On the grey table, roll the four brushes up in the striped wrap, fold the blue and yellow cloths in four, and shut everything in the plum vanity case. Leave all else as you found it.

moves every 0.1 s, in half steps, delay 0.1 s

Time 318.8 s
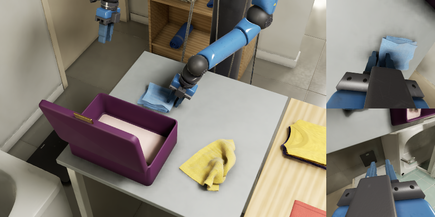C548 R441757573481593467455462419028e507734641 L508805535463593508414462533025e590733579

hold
L500502500500500500493
hold
L503502501499500498495
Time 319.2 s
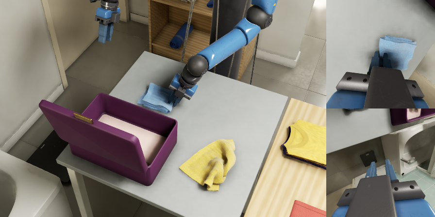C548 R441757573481593467455462419028e507734641 L508805535463592508414462534012e590733579

hold
L500502500500500500497
hold
hold
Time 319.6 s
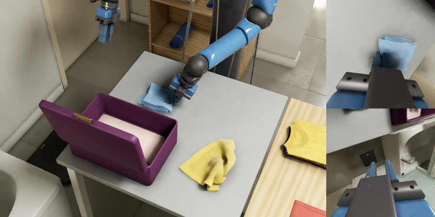C548 R441757573481593467455462419028e507734641 L508805535463593508414462534006e590733579

hold
L500500500500500500497
hold
L500500500500500500504
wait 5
L498494501
L497486502
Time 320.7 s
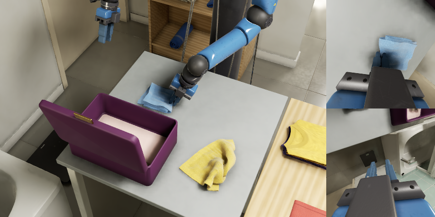C548 R441757573481593467455462419028e507734641 L508805535463592508414462533006e590734580

L492472502499500498500
L489458501
L488448502497500499500
L488442502496502497500
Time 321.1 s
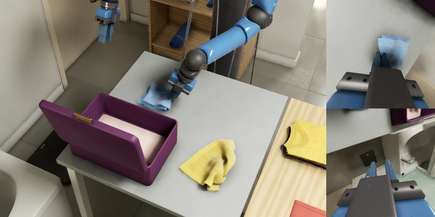C548 R441757573481593467455462419028e507734641 L506798535464593507413463534006e590734580

L485440502496502497500
L481440499496502500500
L477442497496502500500
L476442493496502500500
